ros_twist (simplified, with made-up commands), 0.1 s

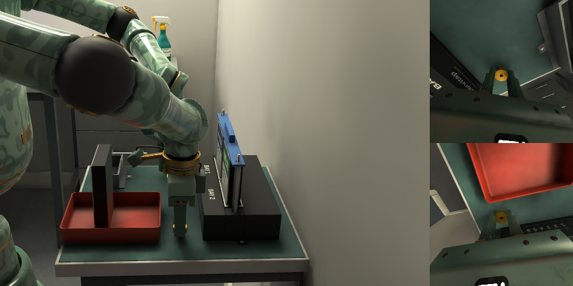R 452 -131 850, 0 0 -100, 0 100 0, 25. L 433 121 848, 0 1 -100, -70 71 1, 25. Base. Camera 417 -915 1356, 11 91 -39, 99 -10 5

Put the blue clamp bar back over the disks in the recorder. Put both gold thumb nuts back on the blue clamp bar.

right_twist: {linear: {x: -0.002, y: 0.002, z: 0.165}, angular: {x: 0.00, y: 0.00, z: 0.00}}
right_gripper: {position: 0.000}
left_twist: {linear: {x: 0.005, y: 0.004, z: 0.182}, angular: {x: 0.00, y: 0.00, z: 0.00}}
left_gripper: {position: 0.000}
cmd_vel: {linear: {x: 0.000, y: 0.000}, angular: {z: 0.00}}
